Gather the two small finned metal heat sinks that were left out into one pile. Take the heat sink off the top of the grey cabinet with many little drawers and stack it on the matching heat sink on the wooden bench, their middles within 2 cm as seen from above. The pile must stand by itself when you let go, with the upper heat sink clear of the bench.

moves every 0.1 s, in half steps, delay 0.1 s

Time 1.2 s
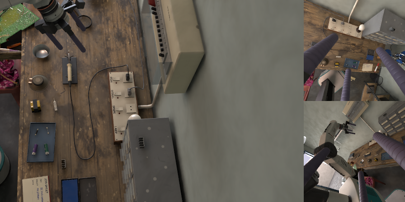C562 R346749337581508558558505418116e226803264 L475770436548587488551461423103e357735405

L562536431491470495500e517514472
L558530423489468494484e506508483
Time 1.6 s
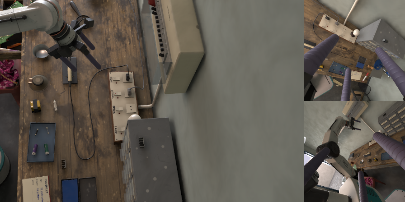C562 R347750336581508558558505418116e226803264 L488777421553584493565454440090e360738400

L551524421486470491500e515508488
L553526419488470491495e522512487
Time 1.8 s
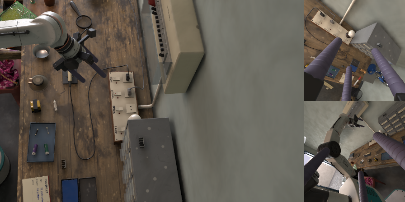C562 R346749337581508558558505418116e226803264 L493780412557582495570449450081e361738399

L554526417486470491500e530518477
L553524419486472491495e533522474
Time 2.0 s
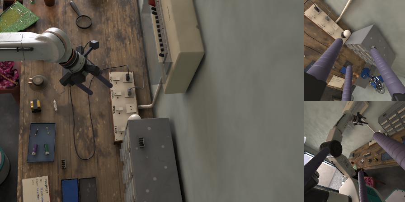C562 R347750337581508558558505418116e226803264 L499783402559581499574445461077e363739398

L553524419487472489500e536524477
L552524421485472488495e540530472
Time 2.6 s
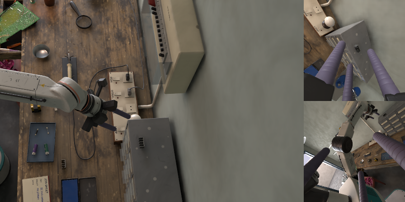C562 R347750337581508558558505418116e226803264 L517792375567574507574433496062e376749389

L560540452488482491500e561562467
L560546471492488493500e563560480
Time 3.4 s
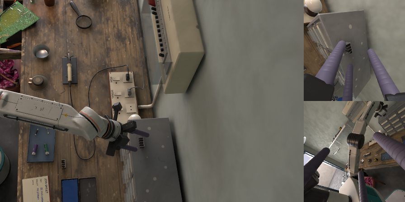C562 R347750337581508558558505418116e225803264 L534805365570571511570430511062e394766382

hold
hold
hold
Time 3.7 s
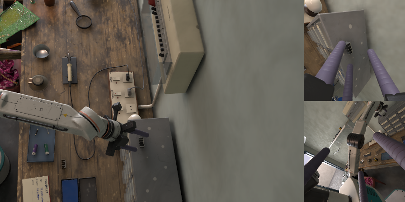C562 R347750337581508558558505418116e225803264 L534805365570571511570429511062e394766382

L499498508
hold
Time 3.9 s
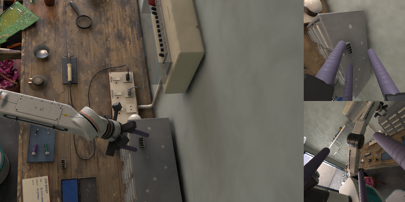C562 R347750337581508558558505418116e225803264 L534805365570571511570429511062e394766382

hold
hold
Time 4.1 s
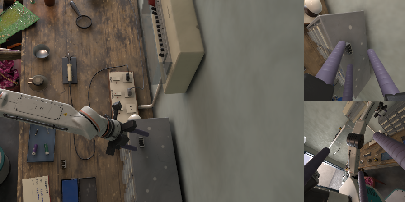C562 R347750337581508558558505418116e226803264 L534805366570571511570429511062e394765383

L514510503500504500500
L528522504499506497500
L530530507
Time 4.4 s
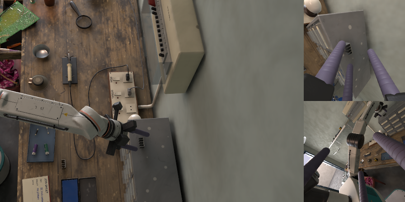C562 R346750336581508558558505418116e226803264 L535805365570571510570429510062e395766383

L523530506500502500500
L518522504
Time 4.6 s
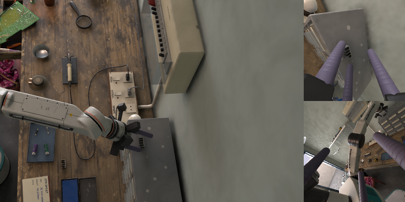C562 R347750337581508558558505418116e226803264 L539809366570570509570429509062e398768384

L513518505
L506512502
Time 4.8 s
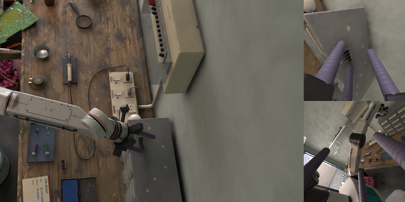C562 R347750337581508558558505418116e226803264 L541812366570571509570429509062e400770384

L501502503
hold
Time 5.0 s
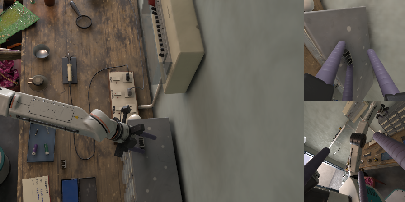C562 R347750337581508558558505418116e225803264 L542814366570570509570429509062e401771385

hold
hold
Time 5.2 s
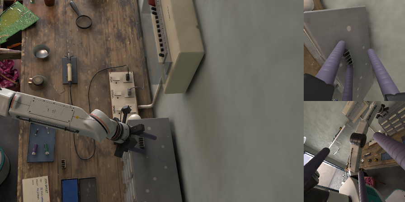C562 R347750337581508558558505418116e225803264 L542813366570570509570429509062e401770385

hold
L499498504500500500473
L497496503
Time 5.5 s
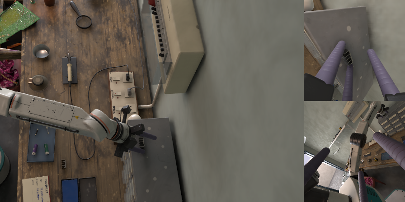C562 R347750337581508558558505418116e225803264 L542813366570570509570429509062e401770385

hold
hold
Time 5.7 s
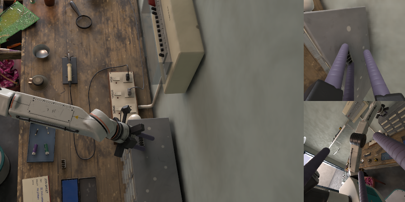C562 R347750337581508558558505418116e225803264 L542813366570570509570429509043e401770385

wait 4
L499498502
hold
hold
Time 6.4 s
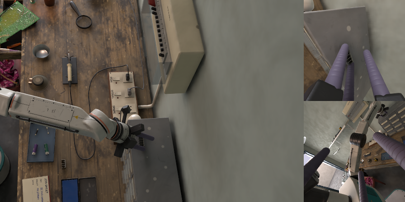C562 R347750337581508558558505418116e226803264 L542813366570570509570429509043e401770385

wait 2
L485478505
L470456506500502500500
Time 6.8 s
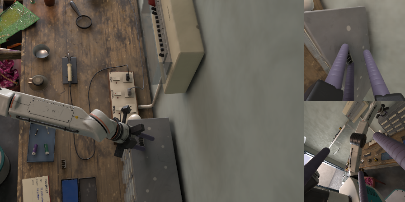C562 R347750337581508558558505418116e226803264 L542813366570570509570429509043e401770385

L449452505500506500500
L431464507500512500500
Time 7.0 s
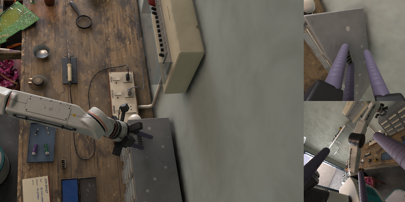C562 R347750337581508558558505418116e226803264 L539809366571570508570429508043e398767385

L423478506500516500500e423442500
L419496506499518502500e426444511
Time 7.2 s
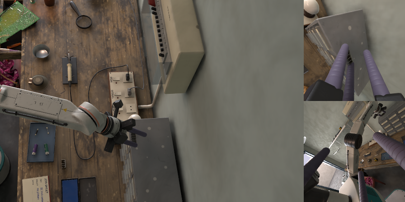C562 R347750337581508558558505418116e225803264 L532805367571570505570428505043e390760385

L418512508499520502500e430442529
L416528509499522502500e437442545
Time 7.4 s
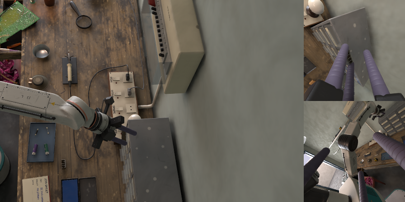C562 R346750337581508558558505418116e225803264 L523804367572570500570428500043e380753385

L414542509499524502500
L416556509499524502500
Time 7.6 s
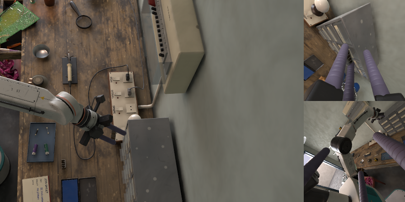C562 R347750336581508558558505419116e226803264 L513807368572569494569428494043e372746390

L417568510499522502500
L420574509499522502500
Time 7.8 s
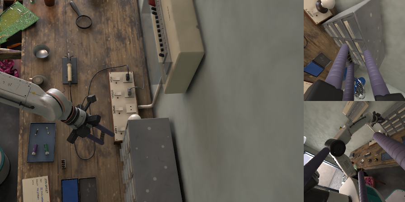C562 R346750337581508558558505419116e226803264 L504813368571569488568428488043e366741397

L422576510499522502500
L421576512499522502500
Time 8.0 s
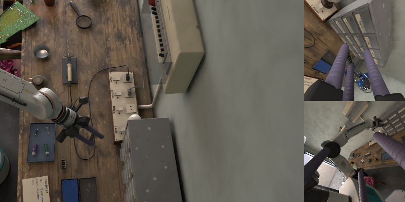C562 R346750337581508558558505418116e226803264 L495821369570569482567428482043e364737404

L419576511500524500500
L420576509500524500500
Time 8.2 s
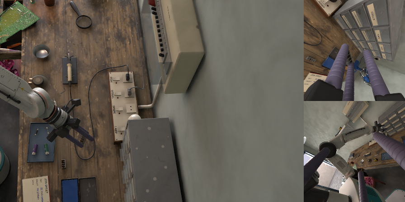C562 R347750337581508558558505418116e226803264 L486830370568570476566428477043e364734413

L420576509497522501500
L420576509497522501500
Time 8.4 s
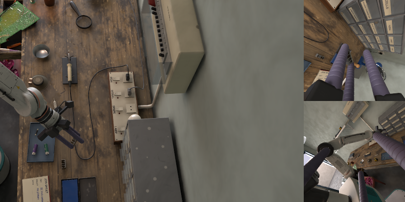C562 R347750337581508558558505418116e226803264 L477838371566569470563428471043e366732422

L420576509500522500500
L425578507500520500500e561518561
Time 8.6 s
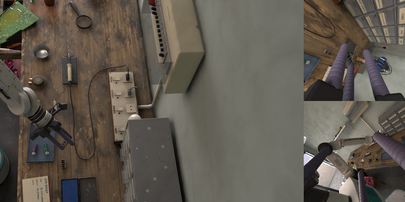C562 R347750337581508558558505418116e226803264 L468847372563569464560428466043e370732431

L435582504500520500500e575528551
L458584499499516502500e585536523
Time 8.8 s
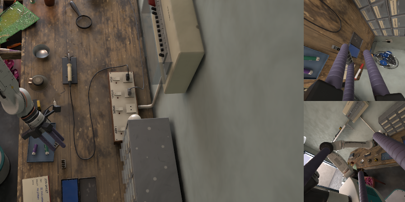C562 R346750337581508558558505418116e226803264 L460855372560569460557428461043e376734438

L479582492499510502500e591544497
L498568489500506500500e576542483
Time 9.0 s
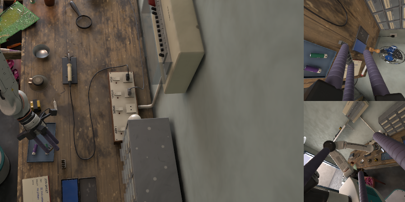C562 R347750337581508558558505418116e226803264 L455865372557569456555428458043e385738441

L508548490
L507522494
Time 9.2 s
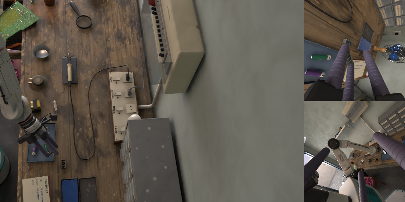C562 R347750337581508558558505418116e226803264 L454873370556569455554428456043e394742439

L501506498
L499498502
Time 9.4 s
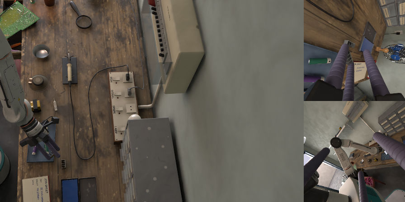C562 R347750337581508558558505418116e226803264 L455876369556569454554428456043e397745437

hold
hold
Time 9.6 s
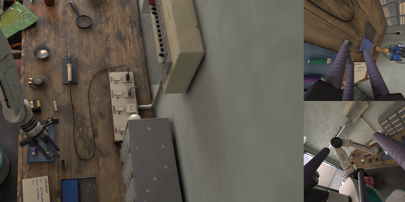C562 R347750337581508558558505418116e226803264 L455876369556569454553428456043e398745437

hold
hold
L500498500
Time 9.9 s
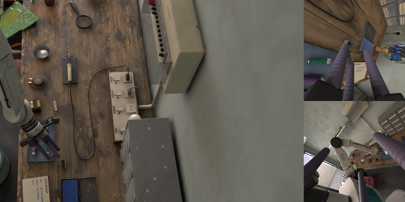C562 R347750337581508558558505418116e226803264 L455876369556569454554428456043e398745437

hold
hold
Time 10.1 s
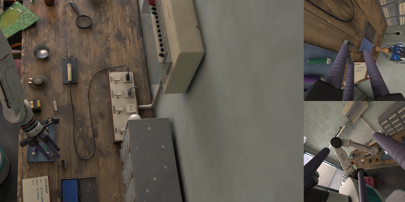C562 R347750337581508558558505418116e226803264 L456876369556569454554428456043e398745437

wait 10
L503498499
L515502488
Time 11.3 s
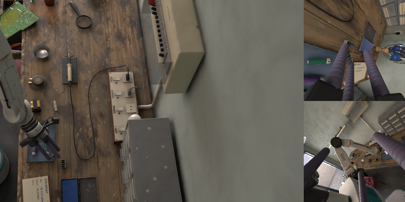C562 R347750337581508558558505418116e226803264 L456876369556569454554428456043e398745437

L530508477
L540512472
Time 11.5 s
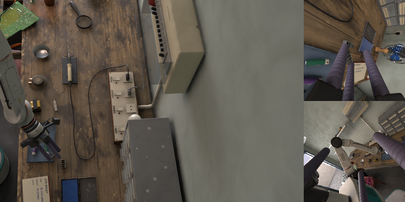C562 R347750337581508558558505418116e226803264 L457876368556569454553428456043e398745436

L541514470
L529518479498500499500
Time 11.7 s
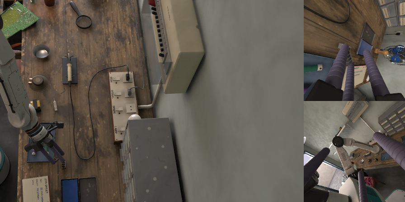C562 R347750337581508558558505418116e226803264 L462878364556569455554428456043e401747432

L517520489
L506516496e520520497
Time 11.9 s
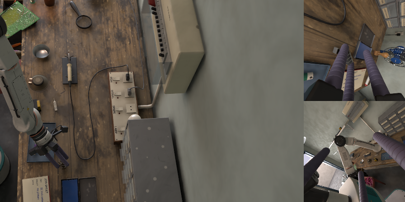C562 R347750336581508558558505418116e226803264 L465880361556569454554428456043e404750430

L500510500
L499504502
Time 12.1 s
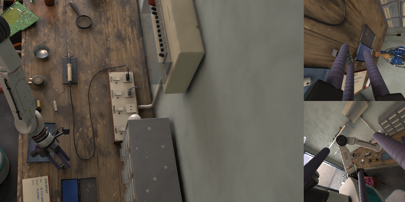C562 R347750337581508558558505418116e226803264 L466883361556569454553428457043e406752429

L499500502
hold
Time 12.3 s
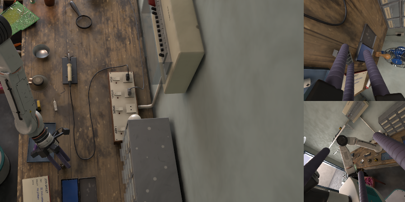C562 R347750337581508558558505418116e226803264 L466883361556569454553427457043e406752429

hold
hold
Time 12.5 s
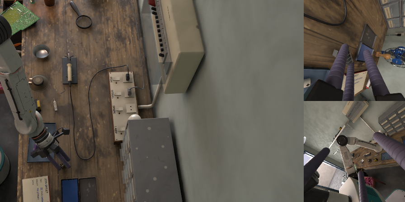C562 R347750337581508558558505418116e226803264 L466883361556569454553427457043e406752429

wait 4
L499500502500500500521
hold
hold
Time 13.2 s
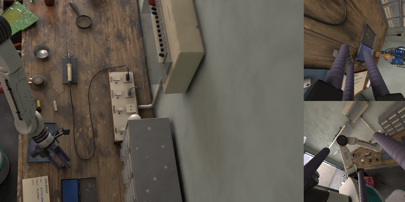C562 R347750337581508558558505418116e226803264 L466883361556569454553427457043e406752429

hold
hold
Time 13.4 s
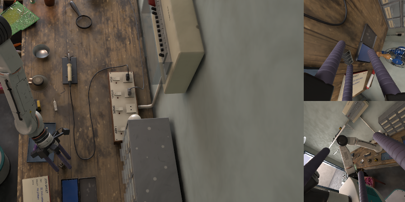C562 R347750337581508558558505418116e226803264 L466883361556569454553428456064e406752429

hold
L493490506
L484476513
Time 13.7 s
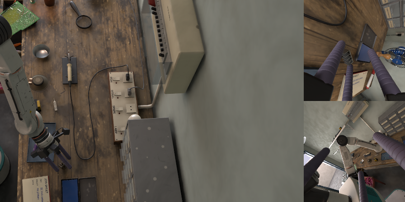C562 R347750337581508558558505418116e226803264 L466883361556569454553427457064e406752429

L475462521
L467450526
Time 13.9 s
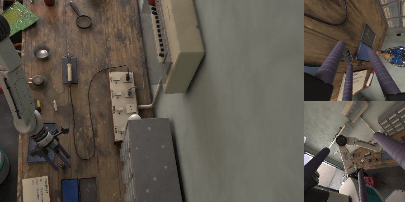C562 R347750337581508558558505418116e226803264 L465881362556569454553427457064e404750431

L462442533
L457438535
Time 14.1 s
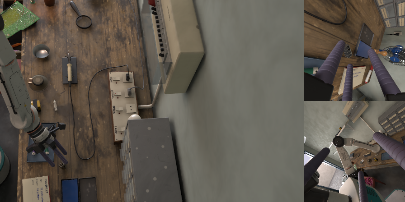C562 R347750337581508558558505418116e226803264 L461876365556569454553427457064e399746434

L460442534e435462542
L469454527
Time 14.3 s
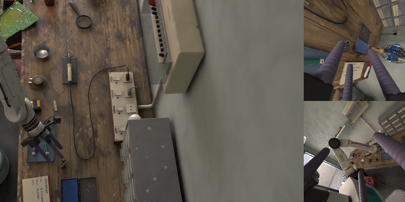C562 R347750337581508558558505418116e226803264 L458871368556569454553427457064e391741439

L482472519
L493490508
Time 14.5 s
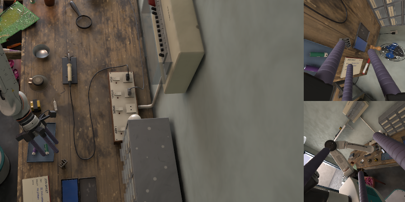C562 R346749337581508558558505418116e226803264 L453864371556569454553427457064e385737443

hold
hold
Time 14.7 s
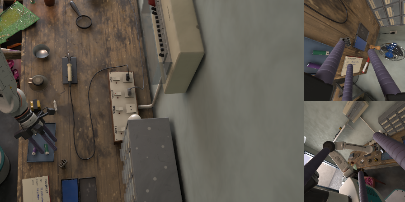C562 R347750337581508558558505418116e226803264 L452862372556569454553427457064e383736444

L499498502
hold
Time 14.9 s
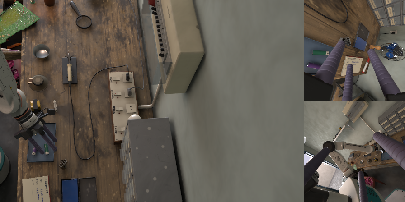C562 R347750336581508558558505418116e226803264 L452863372556569454553427456064e383736444

hold
hold
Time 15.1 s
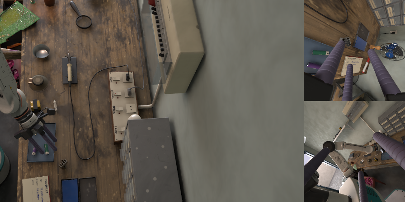C562 R347750337581508558558505418116e226803264 L452862372556569454553427457064e383736444

hold
hold
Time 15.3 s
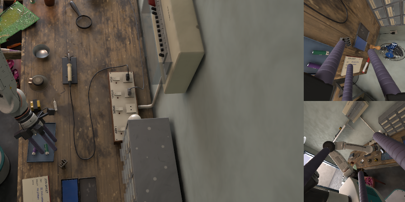C562 R347750337581508558558505418116e226803264 L452862372556569454553427457064e383736444

hold
hold
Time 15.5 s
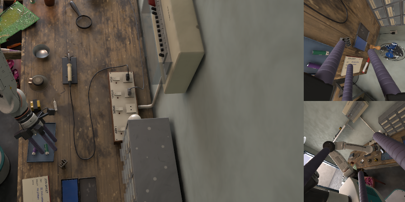C562 R347750337581508558558505418116e226803264 L452862372556569454553427457064e383736444

hold
hold
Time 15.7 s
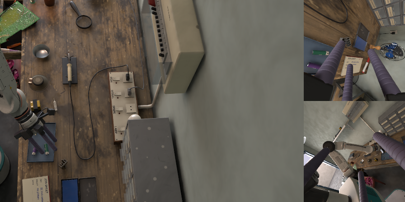C562 R347750337581508558558505418116e226803264 L452862372556569454553427457064e383736444

done
